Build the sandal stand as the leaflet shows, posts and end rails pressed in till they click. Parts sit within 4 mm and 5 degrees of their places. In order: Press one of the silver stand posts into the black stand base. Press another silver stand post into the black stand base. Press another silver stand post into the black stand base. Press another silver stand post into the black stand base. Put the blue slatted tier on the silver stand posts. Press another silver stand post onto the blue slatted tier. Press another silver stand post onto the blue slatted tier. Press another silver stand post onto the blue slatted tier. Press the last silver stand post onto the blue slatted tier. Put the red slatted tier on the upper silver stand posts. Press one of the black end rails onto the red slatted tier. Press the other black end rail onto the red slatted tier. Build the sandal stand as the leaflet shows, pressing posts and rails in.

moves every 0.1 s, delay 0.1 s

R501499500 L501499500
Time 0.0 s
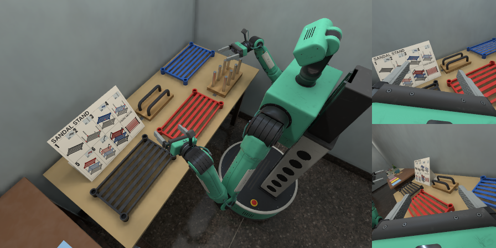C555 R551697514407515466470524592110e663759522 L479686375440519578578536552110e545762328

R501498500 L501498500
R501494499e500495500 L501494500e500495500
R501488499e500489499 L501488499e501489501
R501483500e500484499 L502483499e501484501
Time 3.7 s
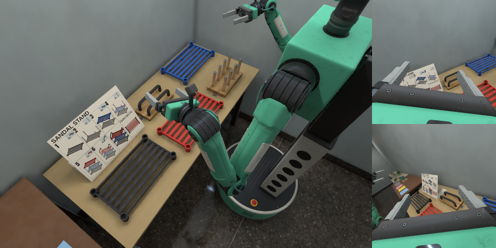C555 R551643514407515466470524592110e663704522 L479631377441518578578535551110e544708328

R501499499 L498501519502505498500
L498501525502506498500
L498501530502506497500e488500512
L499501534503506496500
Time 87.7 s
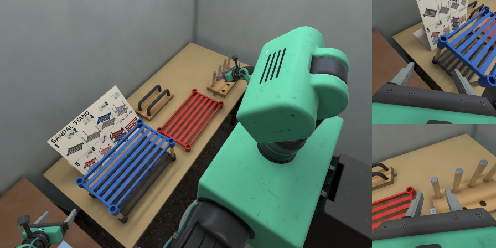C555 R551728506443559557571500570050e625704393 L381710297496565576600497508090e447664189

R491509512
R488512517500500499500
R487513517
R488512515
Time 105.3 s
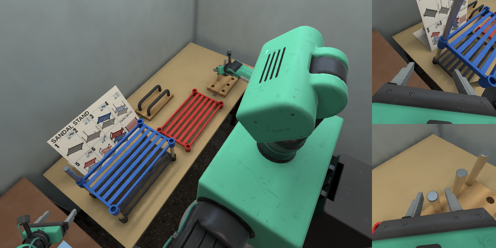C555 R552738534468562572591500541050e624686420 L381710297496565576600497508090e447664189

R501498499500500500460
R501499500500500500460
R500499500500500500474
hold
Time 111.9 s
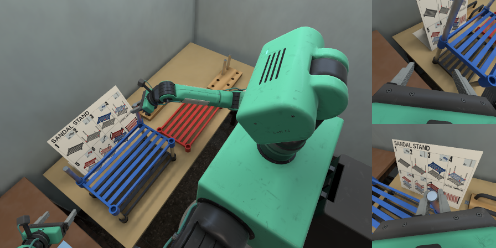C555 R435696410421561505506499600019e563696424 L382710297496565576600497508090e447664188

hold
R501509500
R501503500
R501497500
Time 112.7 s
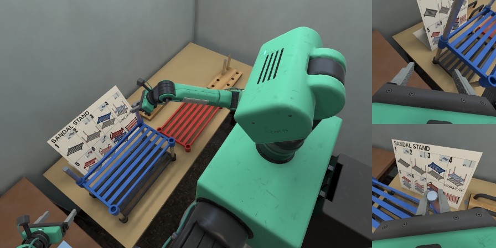C555 R435695410422562506506499600019e562696425 L381710297496565576600497508090e447664188

hold
hold
R502502500
R502505501499500500531
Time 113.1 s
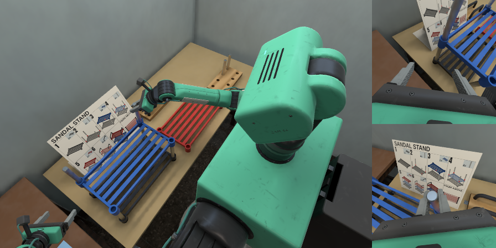C555 R435694410422562506506499600019e562696425 L381710297496565576600497508090e447664188

hold
hold
hold
R503499499
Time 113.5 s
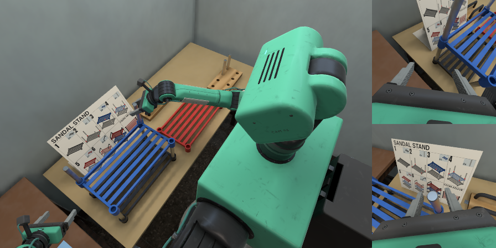C555 R435696410422562505506499600050e562696425 L381710297496565576600497508090e447664188

R510493499
R519487500
R527486504500501500500e518493511
R532489511500503500500
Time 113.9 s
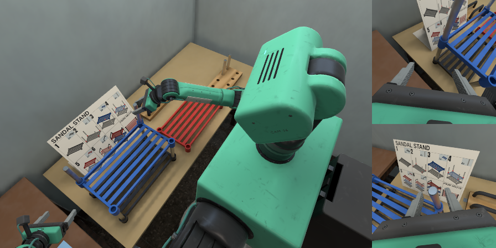C555 R440692410422562506507499600050e565696426 L381710297496565576600497508090e447664188

R535498523500505500500
R537507534500507500500
R538511539500509500500
R539512540500510500500
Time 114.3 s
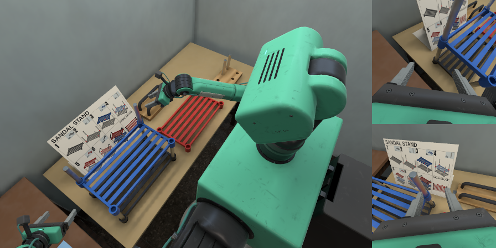C555 R455692422423562512515499599050e580693430 L381710297496565576600497508090e447664188

R538512539500511500500
R538512539500511500500
R538512539500511500500
R539512540500511500500
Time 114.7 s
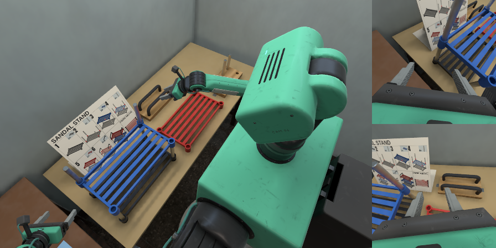C555 R472698439426562524531499595050e600688431 L381710297496565576600497508090e447664188

R539512539500511500500e537482499
R539512539500511500500
R539512539500511500500
R539512539500511500500
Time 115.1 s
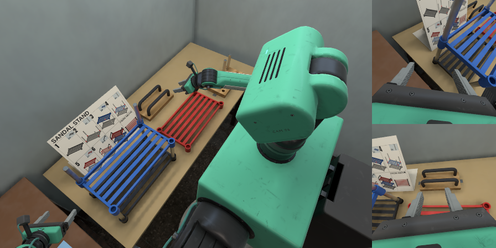C555 R488703456431562536546500589050e617681431 L381710297496565576600497508090e447664188

R539512539501511500500
R539512538501511500500e523487494
R539512539500511500500
R539511539500511500500
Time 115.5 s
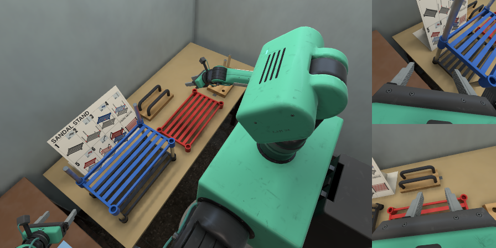C555 R505709473437562547560500580050e629674428 L381710297496565576600497508090e447664189

R540512539500511500500
R539512538500511500500e513496492
R539512538500511500500e510496493
R539512538501511499500e507499493
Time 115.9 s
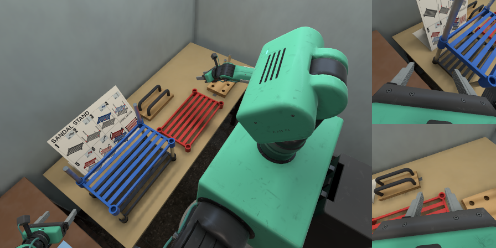C555 R522714491445562556572500570050e637671424 L381710297496565576600497508090e447664189

R540512538501511499500e505501494
R539512537500511500500e504502495
R539511538500511500500e502503497
R540511538500511500500e500503498
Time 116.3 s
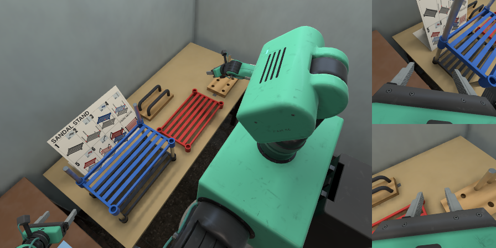C555 R539720508456562564582500557050e640670421 L381710297496565576600497508090e447664189

R540511538500511500500e498503500
R539511538501511500500e496503501
R538511536501510500500e494502504
R537511534500509500500
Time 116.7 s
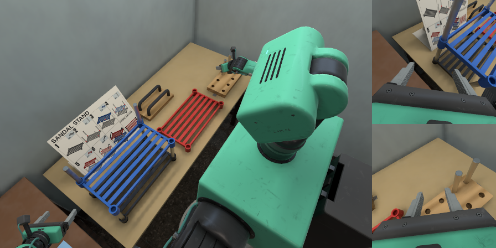C555 R556725525466562571590500543050e639671421 L381710297496565576600497508090e447664189

R529508527500506499500
R521505519500504499500
R511501509
hold
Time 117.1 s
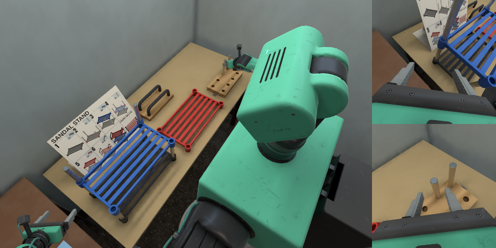C555 R567729536473562573594499535050e637670424 L381710297496565576600497508090e447664189

hold
hold
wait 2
R499499498
hold
